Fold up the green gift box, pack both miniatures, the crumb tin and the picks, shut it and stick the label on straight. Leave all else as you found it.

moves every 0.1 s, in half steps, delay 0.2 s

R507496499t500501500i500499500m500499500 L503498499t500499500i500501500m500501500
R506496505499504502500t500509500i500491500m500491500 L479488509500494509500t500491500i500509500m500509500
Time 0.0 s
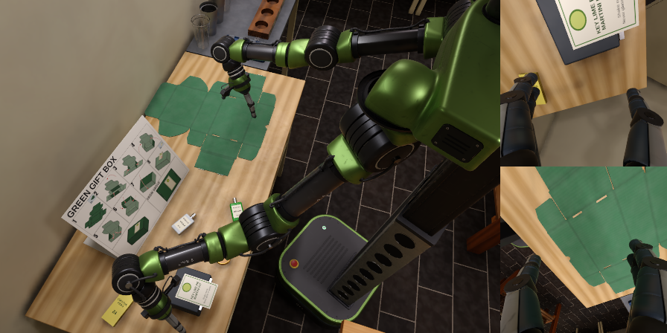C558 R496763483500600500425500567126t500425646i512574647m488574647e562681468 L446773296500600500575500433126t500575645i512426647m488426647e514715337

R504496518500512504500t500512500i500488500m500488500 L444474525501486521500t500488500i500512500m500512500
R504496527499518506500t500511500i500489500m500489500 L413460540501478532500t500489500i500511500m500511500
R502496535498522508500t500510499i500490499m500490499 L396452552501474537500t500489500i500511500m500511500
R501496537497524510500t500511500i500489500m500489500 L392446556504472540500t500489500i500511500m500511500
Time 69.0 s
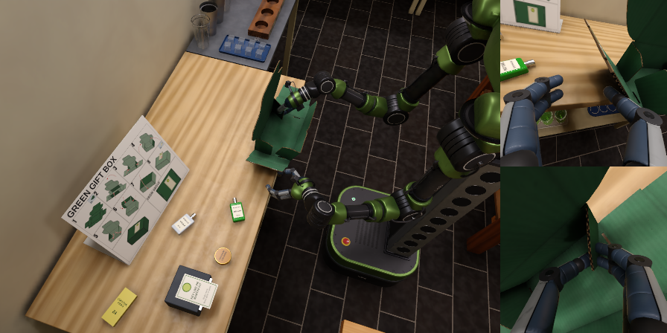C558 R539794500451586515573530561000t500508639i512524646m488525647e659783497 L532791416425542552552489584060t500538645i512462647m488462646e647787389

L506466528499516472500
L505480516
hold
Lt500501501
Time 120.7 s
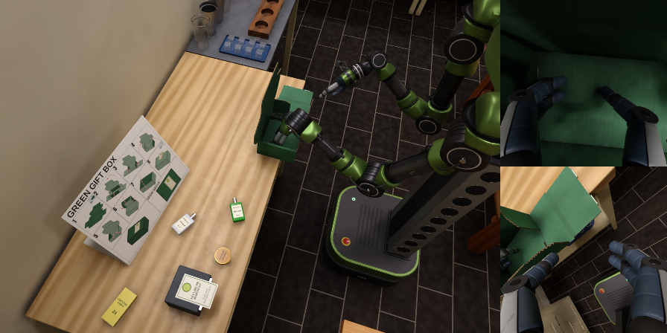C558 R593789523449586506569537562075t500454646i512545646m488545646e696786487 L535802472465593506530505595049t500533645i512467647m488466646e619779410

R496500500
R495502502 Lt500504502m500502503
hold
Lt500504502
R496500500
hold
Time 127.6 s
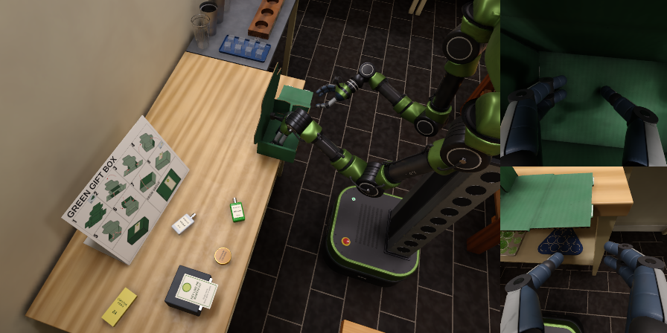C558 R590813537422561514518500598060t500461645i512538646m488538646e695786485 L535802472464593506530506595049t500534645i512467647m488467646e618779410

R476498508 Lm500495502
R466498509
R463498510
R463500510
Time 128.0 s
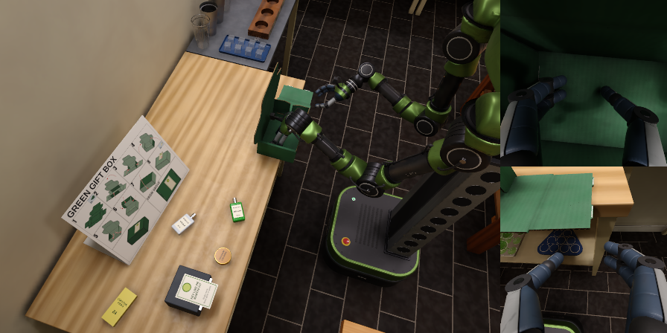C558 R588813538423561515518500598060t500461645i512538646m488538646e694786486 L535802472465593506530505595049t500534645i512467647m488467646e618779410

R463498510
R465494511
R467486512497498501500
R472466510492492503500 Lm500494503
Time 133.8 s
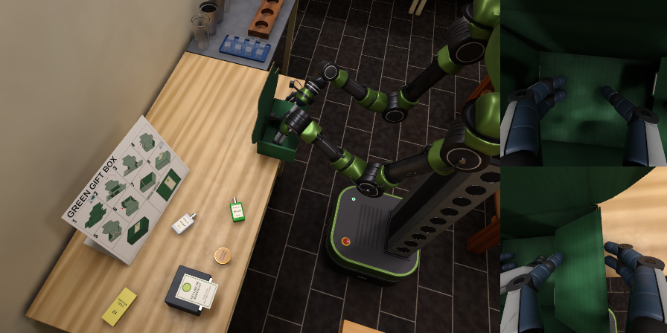C558 R546793503444582511528507596060t500461646i512538646m488538646e659783500 L535802472465593506530506595050t500535645i512467647m488468646e618779410

R497504501
Lt500511501
R497504501501500498500i500496500m500496500
R493508505503502495500i500495500m500495500 Lm500488502
R489514512505504491500
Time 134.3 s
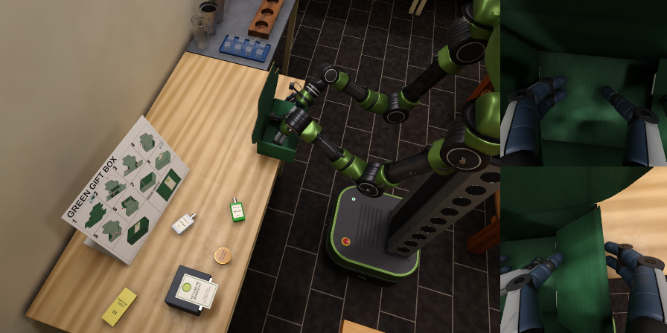C558 R545794503444582514530504595060t500461646i512538646m488538646e660783499 L535802472465593505530506595051t500535645i512467647m488468647e618779410

R487520516506504489500i500495500m500495500
R487522516506504492500i500495500m500495500 Lt500510502
R486520513506504497500i500495500m500495500
R486518513506504497500i500495500m500495500 Lm500488502
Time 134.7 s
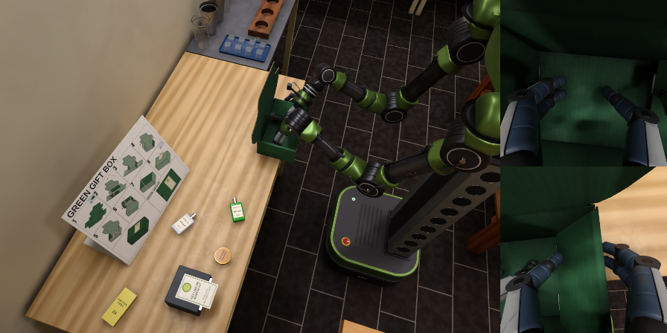C558 R544796505448584516531501595055t500461646i512533646m488533646e658783500 L535802472465593505530506595051t500535645i512467647m488467647e618779410

R486518513505504498500i500495500m500495500
R486518513506504497500i500495500m500495500 L502534496496500498500
R486520513506506497500i500495500m500495500
R486518513i500495500m500495500 Lt500510501
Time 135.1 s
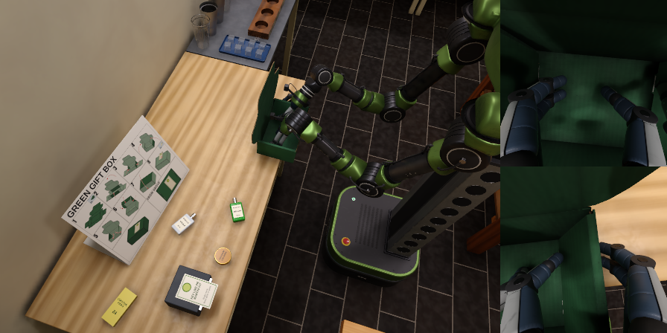C558 R542798507449584520533498594049t500461646i512527646m488527646e656782500 L535802472465593506530505595050t500534646i512467647m488467647e618779410

R490514511505504498500i500495500m500495500
R494508508503502499500i500495500m500495500
R497502505499498502500i500495500m500495500
R498500504494496503500i500495500m500495500
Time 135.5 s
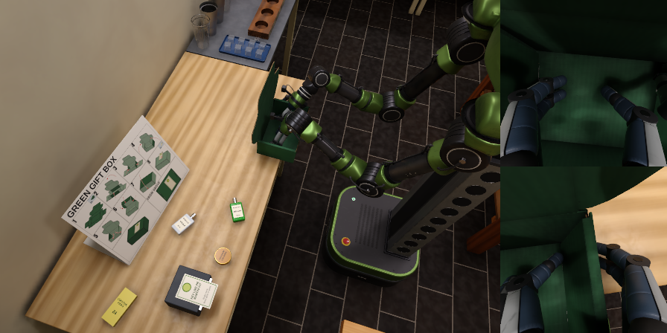C558 R541801509451584524536494593043t500461646i512521646m488521646e655782500 L535802472465593506530505595050t500534646i512467647m488467647e619779410

R502500505491494504500t500501500i500495500m500495500
R502500505487492504500t500501500i500495500m500495500
R503498508487490504500i500499500m500499500 Lt500510501
R503498508485490503500t500511498i500494497m500494497
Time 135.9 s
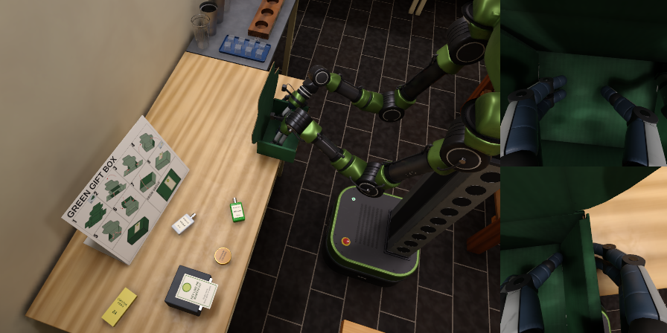C558 R541800509449584520534498594039t500460646i512516647m488517647e655782500 L535802472465593506530505595050t500534646i512467647m488467647e619779410

R503498508487490504500t500522496i500488495m500488495
R503496506487490504500t500527493i500483492m500483492
R502496505486490506500t500519494
R503494504484490505500t500518494i500480492m500480492 Lt500510501
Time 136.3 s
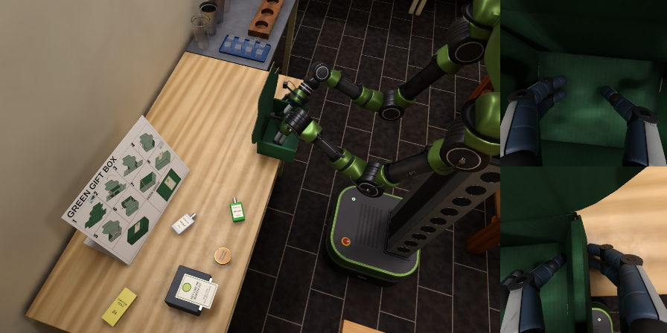C558 R541800510446584510528506596024t500470644i512511645m488512645e656782502 L535802472465593506530505595050t500534646i512467647m488467647e619779410

R503492504486490506500m500481493
R503490504488492505500i500482493m500482493
R503492499492494503500 Lm500490502
Rt500518494i500482492m500482492
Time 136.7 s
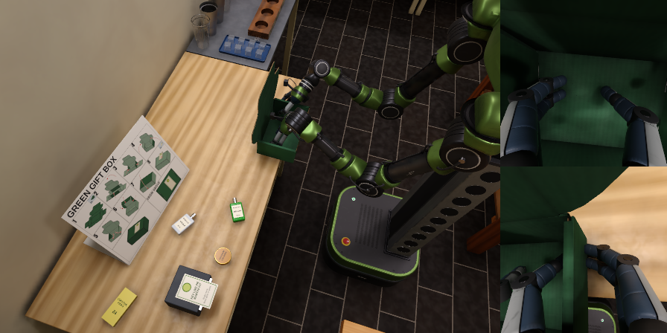C558 R542800511444583501523515596017t500473644i512507645m488508645e656782504 L535802472465593505530506595050t500534645i512467647m488466646e618779410

R500492496 Lt500511501
R500490496499498502500
Rt500515495i500482491m500482491 Lm500491502
Rt500512496i500481491m500481491
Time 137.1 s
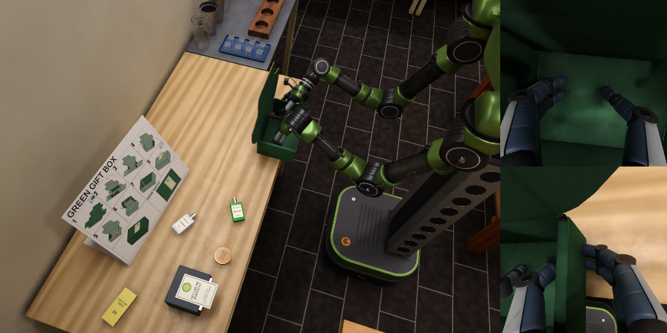C558 R542800512444583498522517596006t500481642i512504645m488505645e656782504 L535802472465593505530506595050t500534645i512467647m488466646e619779410

hold
R499494493507504499500t500510497i500482491m500482491
R497498492520512497500t500508498i500483492m500483492 Lt500512502
R497502494531520492500t500507498i500485492m500484492 Lm500492503
R498506495539524491500i500486493m500486493 Lm500492502
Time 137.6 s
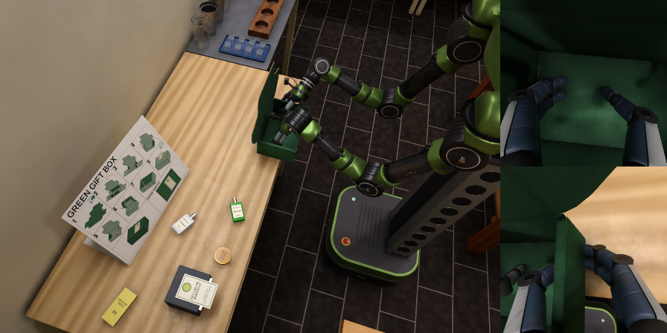C558 R542800512443582499522516596005t500482643i512503645m488504645e656782504 L535802472465593505530506595050t500534645i512467647m488466646e619779410

R497510496535522494500t500507498
R499514497526516502500i500487493
R499518497516508508500t500507498i500488494m500488494
R499520497510502512500t500507498i500489494m500489494
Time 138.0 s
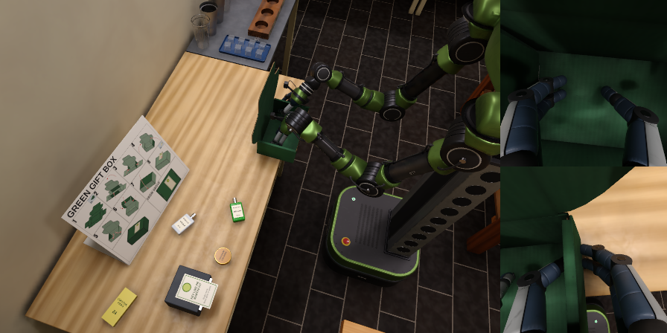C558 R542800512448583520533498594004t500481643i512502645m488502645e656782501 L535802472464593505530506595050t500535645i512467647m488467647e618779410

R499524497507500513500m500490495 Lm500491502
R499526497506500514500t500507498
R499526497506500514500i500490495
R499530497506500514500t500509497i500492496m500492496
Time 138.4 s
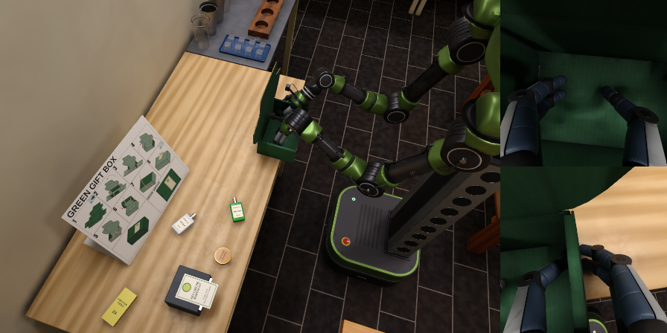C558 R542801512443578528536493593004t500480643i512501645m488501644e660783499 L535802472464593506530506595050t500535646i512467647m488467647e618779410

R499534497508500515500 Lt500510501
R501538498508500520500
R501540498509500521500
Lt500510502
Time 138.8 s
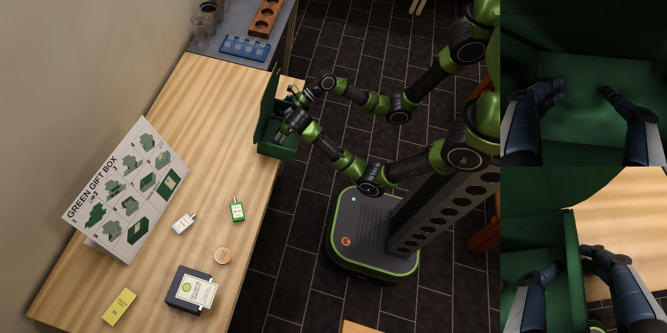C558 R542801512440574529537494593004t500480643i512501645m488501644e663784499 L535802472464593506530506595050t500535646i512467647m488467647e618778410

hold
hold
hold
R498528499505500512500t500512496i500490495m500490496 L499518497496500498500
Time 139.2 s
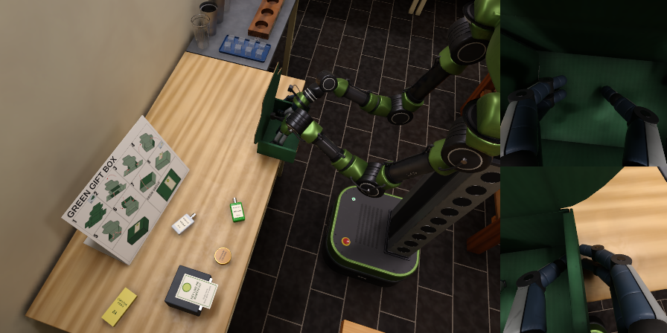C558 R542801512438573530538494592004t500480643i512501645m488501644e664784499 L535802472464593506530505595050t500535646i512467647m488467647e618779410

R497514501503500506500t500516494i500487493m500487494 L498504499498500499500t500509501
R492508503502500505500t500517493i500486493m500486493 L493496501500500500500
R486500506503500506500t500518493i500485493m500485493 L487492504
R473500508503500506500 L476490508t500502499i500501499m500498500
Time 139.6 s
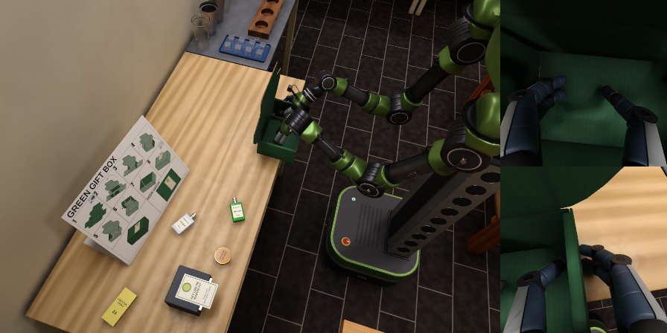C558 R542801512440575529538494592004t500480643i512501644m488501644e663784499 L535802472464593506530505595052t500536646i512467647m488466647e619779410

R462500512 L465492511t500488498i500506499m500511498
R451502515 L454492514t500477495i500513497m500520496
R443502518 L446498517t500499499i500498500m500502499
R437502521 L438498519t500499500i500497501m500499500
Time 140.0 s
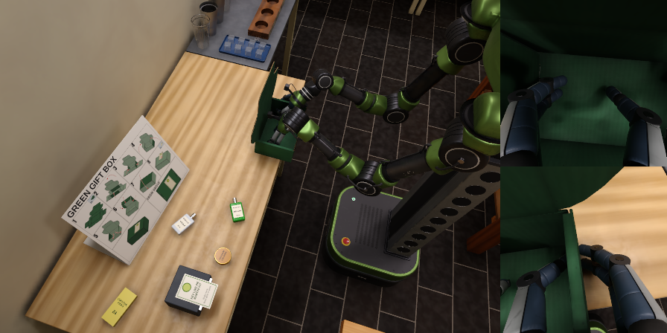C558 R539801513440575529537494593004t500480643i512500645m488500645e660784499 L532801473464593506530505595057t500540646i512469646m488463648e616778411

R433502521 L435500520500498500500t500507502i500492502m500493501
R435502520 L438500519
R441504519 L443500518i500497500
R453502516 L457500513
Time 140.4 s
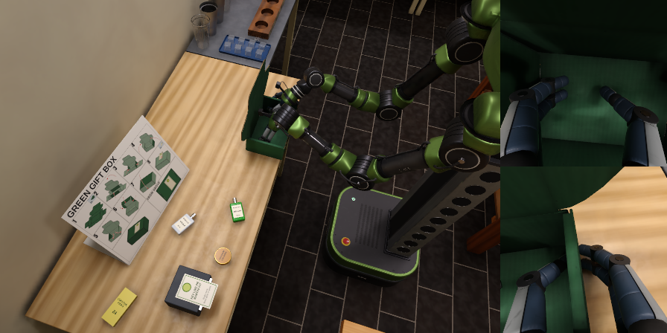C558 R529801516440575529537494593004t500479643i512500645m488500645e651780501 L522801476464593506530505595047t500533645i512470647m488469647e609773415

R464502513502500505500 L465502511
R477502509 L478514507
L490526502
L497526501
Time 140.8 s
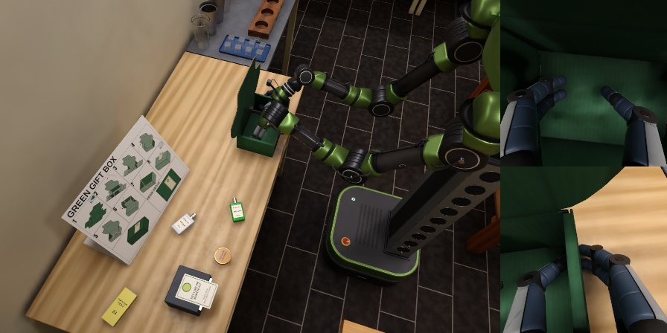C558 R521801519440575529537494593004t500479643i512500645m488500645e644777503 L514801479465593506529505596050t500534646i512467647m488467647e602768418

R498502499
L501520498500500500500
Lm500501501
hold
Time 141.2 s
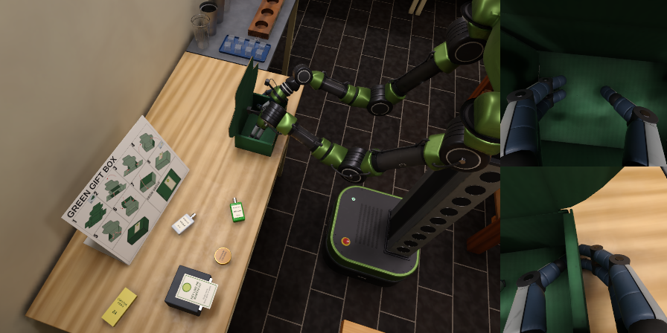C558 R520801520440575529537494593004t500479643i512500645m488500645e642776504 L512802479464593506529505596050t500534645i512467647m488466646e601767418

Lt500501500
R498502499501500503500t500510497i500492496m500493497
R497500501t500499500i500499500m500499500 Lm500502501
R498500504500500500500t500498500i500501500m500501500
Rt500498500i500503500m500503500 Lm500502502
R500488500t500497500i500504500m500504500
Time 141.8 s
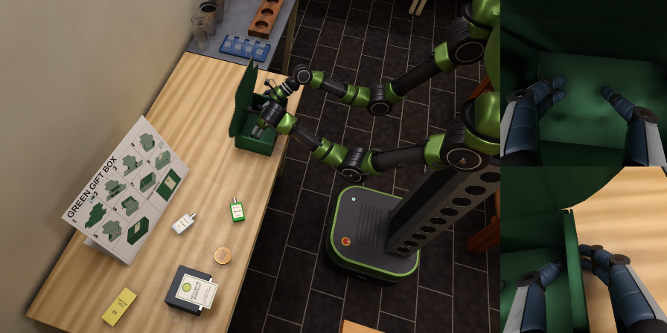C558 R520801520441575529537494593005t500479644i512501645m488501645e642776504 L512802479464593506529505596050t500534645i512467647m488466646e601767418

R505466498t500492500i500513500m500513500
R509444496t500480501i500526501m500522501 Lt500501501
R510430494t500481501i500523501m500521501 L501520498500500500500
R510426494t500490501i500520501m500521501
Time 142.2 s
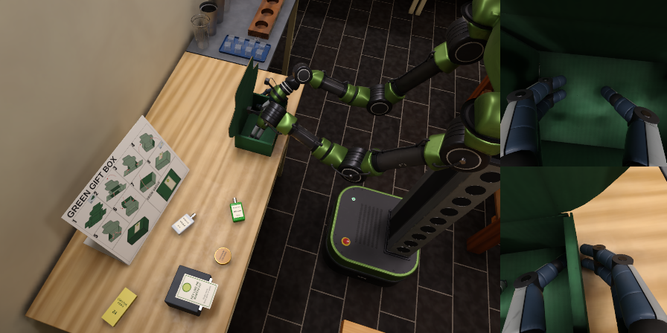C558 R520799520441575529537494593014t500474644i512505645m488505645e642776504 L512802479464593506529506596050t500534645i512467647m488467646e601767418

R507424495t500500501i500511500
R510428498498502499500t500505500 L501520498
R514436503491502500500t500507500i500503500
R519450510479502498500t500506500
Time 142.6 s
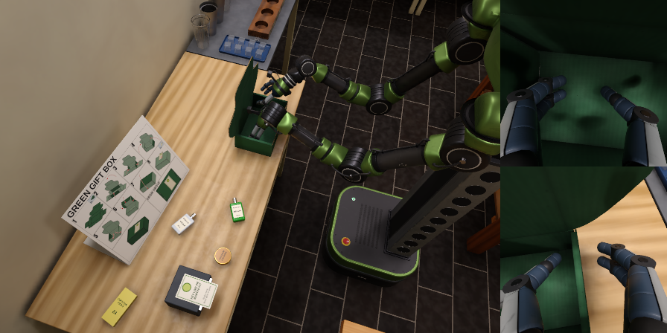C558 R521787519440575529537494593054t500458645i512530647m488530646e640775504 L512802479463593505529506596050t500534645i512467647m488467647e601767418

R528466519466502496500
R533476528458502494500
R534484534455502492500
R531486539453502491500
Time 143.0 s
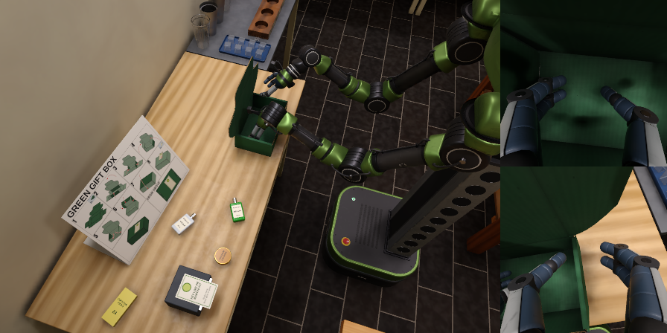C558 R524778520441578522538502592050t500465645i512532647m488533646e639774506 L512802479463593505529506596050t500534645i512467647m488467647e601767418

R530488543452502488500
R525490547452502488500 Lm500502502
R520492551453504487500 Lm500502501
R512492554454504485500
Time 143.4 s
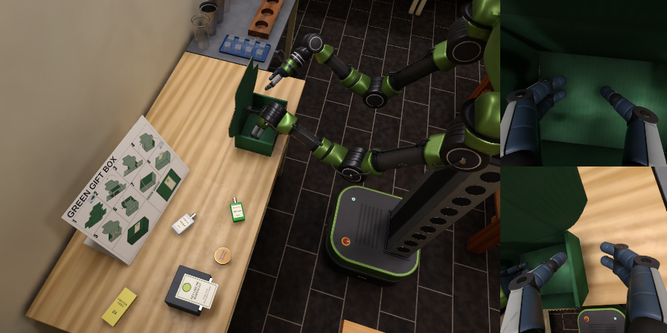C558 R530776525445584502540524588049t500466645i512532647m488533646e639773513 L512802479463593505529506596050t500534645i512467647m488467647e601767418

R506494557453504482500 Lm500502501
R498494560453504482500
R491498561453504482500
R483498559456504481500 Lm500503501
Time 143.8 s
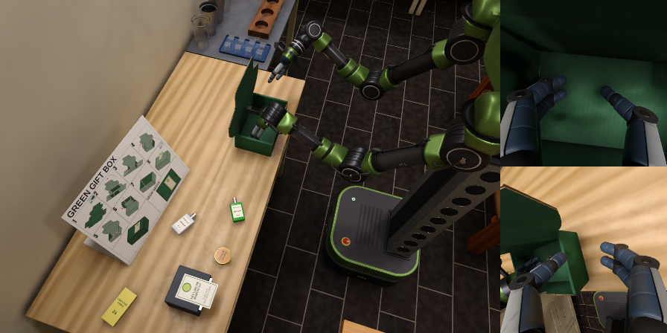C558 R532775533452586481544543579049t500466645i512532647m488533646e637769521 L512802479463593505529506596050t500534646i512467647m488467647e601767418

R473498556456504481500
R463496549457504479500
R453496538457504479500
R445494519458502480500
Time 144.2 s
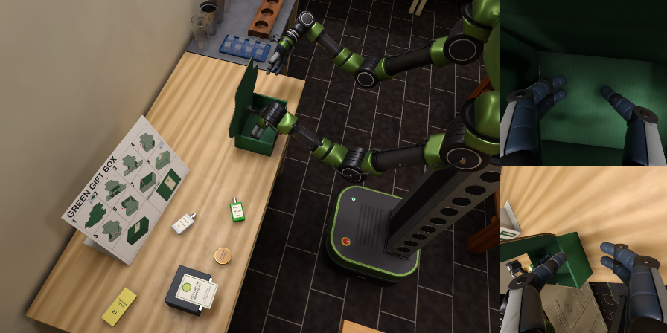C558 R530774542460582460551556565049t500466645i512532647m488533646e631761531 L512802479463593505529506596050t500534646i512467647m488467647e601767418

R444494495462502482500
R449494469472502485500
R457498448482500491500
R470500446489500494500 Lt500502500
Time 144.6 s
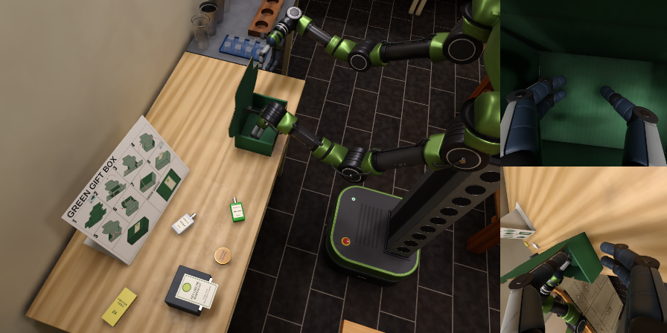C558 R523773547468574441559564550049t500466645i512532647m488533646e621747539 L512802479463593505529506596050t500534646i512467647m488467647e601767418

R484500462 Lm500503500
hold
R497500494
Lt500502501
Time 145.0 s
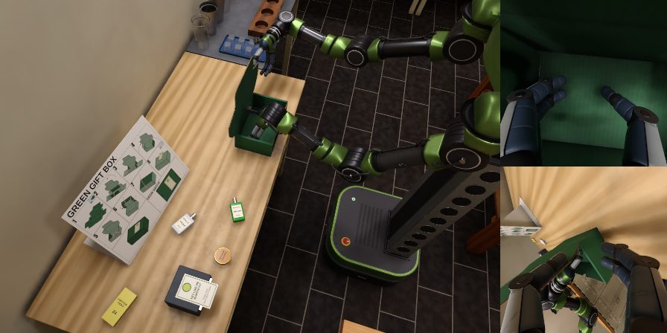C558 R517773539472570435562565544049t500466645i512532647m488533646e617742538 L512802479463593505529506596050t500534645i512467647m488467647e601767418

hold
R502500496
R509500491502498501500 Lm500504501
R520502483503498504500
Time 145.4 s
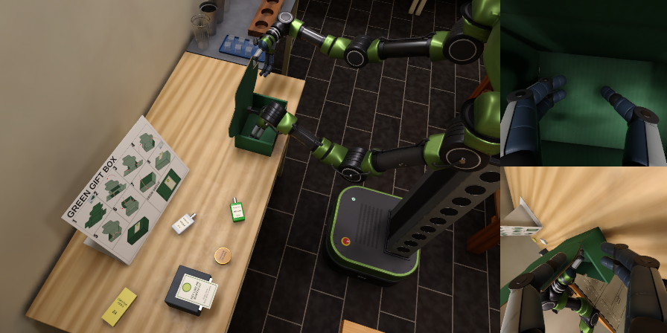C558 R517773538472570435562566544049t500466645i512532647m488533646e617742537 L512802479463593505529506596050t500534645i512467647m488466646e601767418

R539504477503498506500
R555508472504498509500
R565516471510498515500
R565524466518498518500
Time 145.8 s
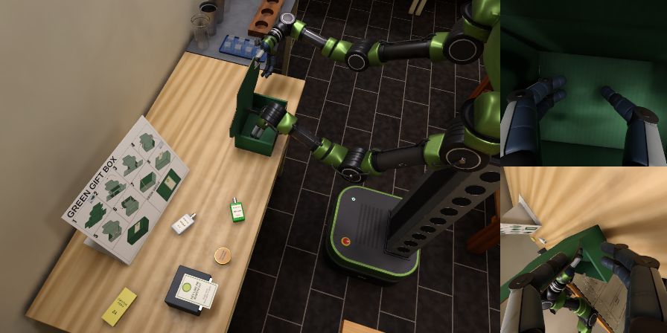C558 R519773537471570435560566545049t500466645i512532647m488533646e620747535 L512802479463593506529506596050t500534645i512467647m488467646e601767418

R560528464525496522500
R549528458528496524500 Lm500504501
R532518451532494526500
R514504447535494528500
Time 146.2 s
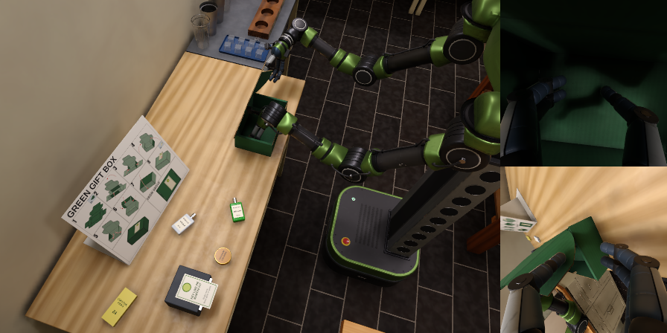C558 R529776532465573441554567551051t500465646i512532647m488533646e631762529 L512802479463593506529506596050t500534645i512467647m488467646e601767418

R495490450539492529500t500501500
R478480457539490529500
R467472464539490529500
R459470470539488529500t500499500 Lm500504501
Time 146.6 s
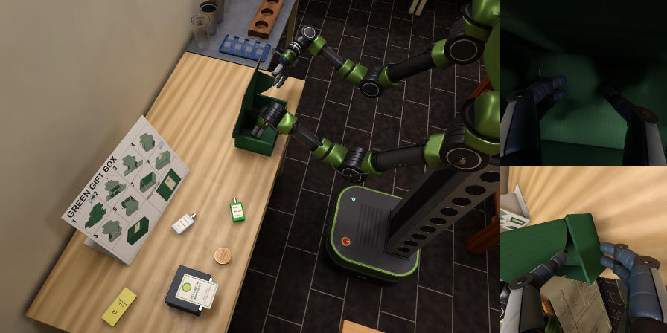C558 R533778525455577454542564565049t500467645i512532647m488533646e638770521 L512802479463593505529506596050t500534645i512467647m488467647e601767418

R454470471539488529500
R450472474539490529500t500498500
R448476475539490529500t500497500 Lt500502501
R444478477540492528500t500496501
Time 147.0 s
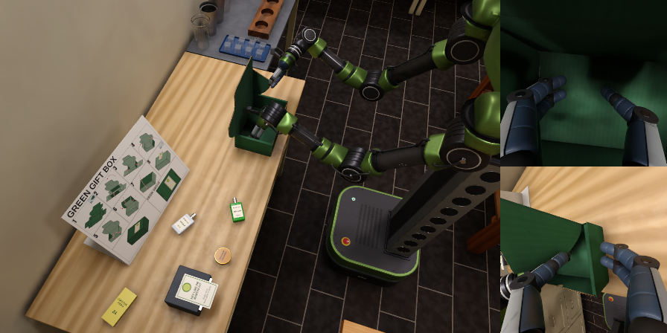C558 R527773520444577468528553580047t500468645i512532647m488533646e636770518 L512802479463593505529506596050t500534645i512467647m488467647e601767418

R440482480541492526500
R437486483540494523500t500496501
R432490487539496520500
R432494492536498514500
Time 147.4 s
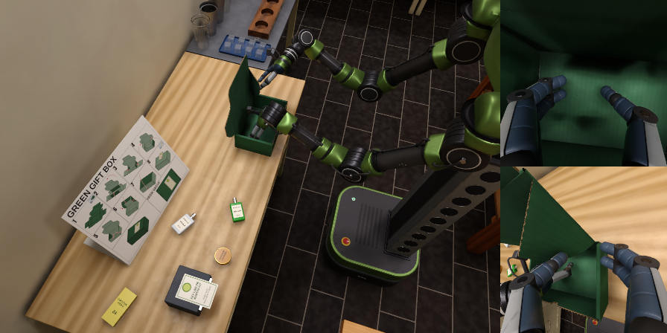C558 R518770517434573482516538591049t500467645i512532647m488533646e632768515 L512802479463593505529506596050t500534646i512467647m488467647e601767418

R448498495527500509500
Lt500502501
hold
R496500500
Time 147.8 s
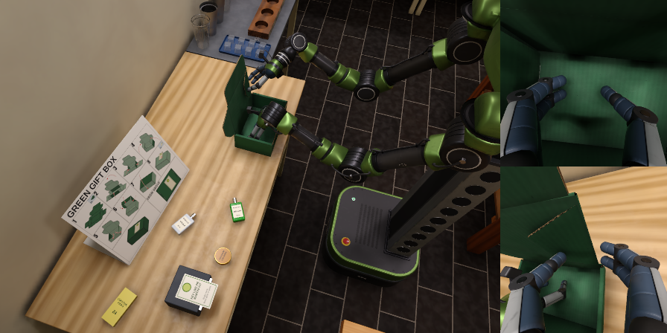C558 R507768515428569494512520597050t500465646i512532647m488533646e627765513 L512802479463593506529506596050t500534646i512467647m488467647e601767418

Rt500499500
Lt500502500m500504500
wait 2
Rt500499500
hold
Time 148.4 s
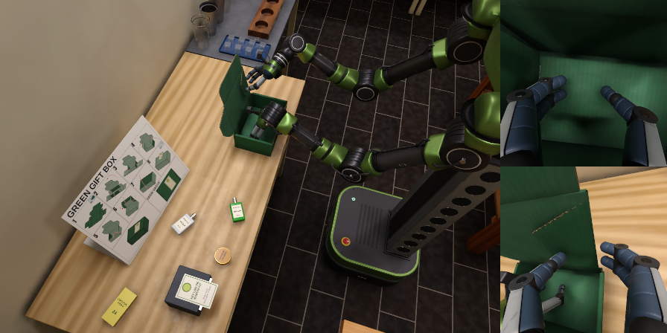C558 R506768516427568496511518598050t500465646i512532647m488533646e626764512 L512802479463593506529506596051t500535646i512467647m488467646e601767418

hold
R502500501
R520500501493502496500t500499500 Lm500503500
R540498505486502493500t500500499 Lm500503501
R555498511481504490500t500501500 Lt500501500
R562498515479504489500
R563498522480508487500
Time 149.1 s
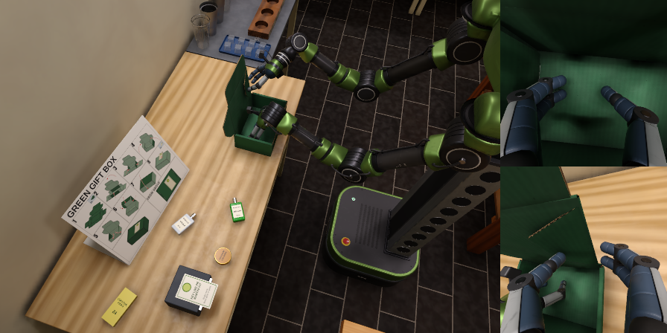C558 R510768516428570494512521597051t500464645i512532647m488533646e627765513 L512802479463593506529505596051t500535646i512467647m488467646e601767418

R562500524482512484500t500501500 Lm500502501
R559500529485514481500
R558500532488514480500 Lt500500501
R556498536489514478500
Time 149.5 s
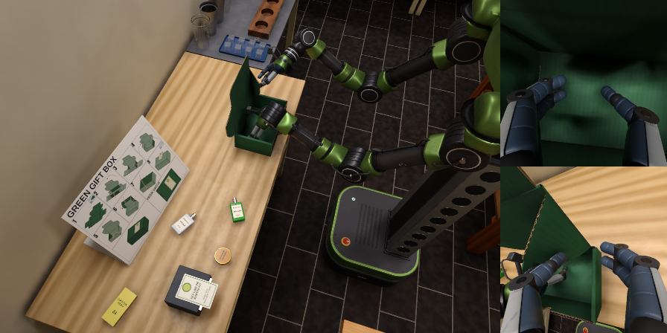C558 R520768519433574489519531593050t500466645i512532647m488533646e633769514 L512802479463593505529506596051t500535645i512467647m488467646e601767418

R554498535491514479500
R539500525
hold
hold
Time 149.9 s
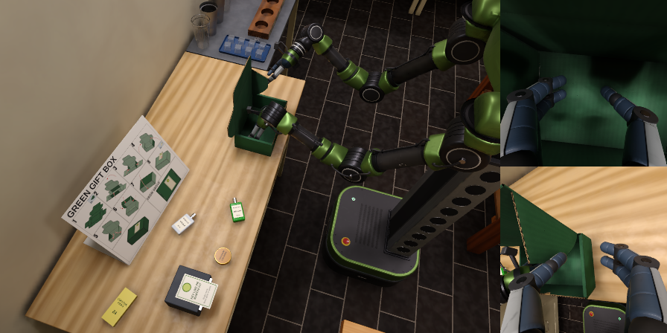C558 R529767525441580490530534589050t500466645i512532647m488533646e636770516 L512802479463593506529506596050t500534646i512467647m488467647e601767418

R502500501499500497500
hold
hold
hold
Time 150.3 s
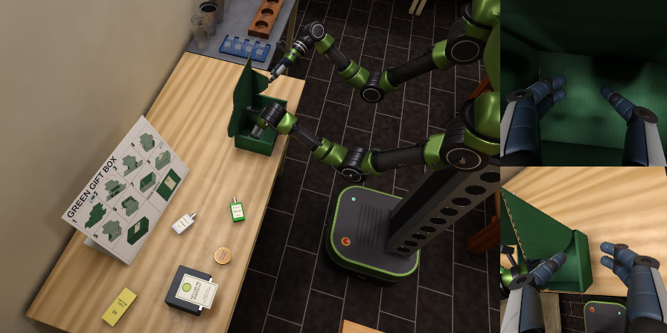C558 R531768526443581490532534589050t500466645i512532647m488533646e637771517 L512802479463593506529506596050t500534646i512467647m488467647e601767418

hold
Lt500501500m500503501
hold
R501498498
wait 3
L501508498
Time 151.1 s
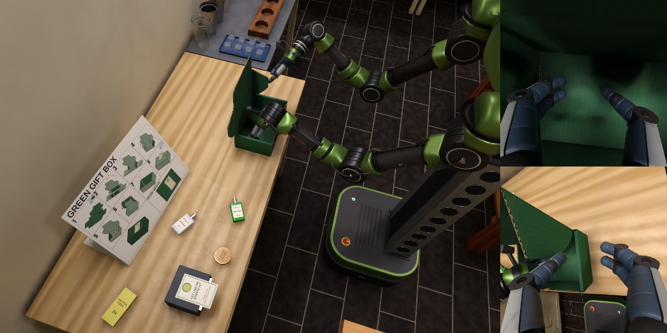C558 R531767526443582489532534589050t500466645i512532647m488533646e637771517 L512802479463593505529506596050t500534645i512467647m488467647e601767418

L500496500500500500500
L500494500
R504500497 L500490500
R515496490503500499500 L503472499
R526496480504500497500 L508448497t500499500m500499500
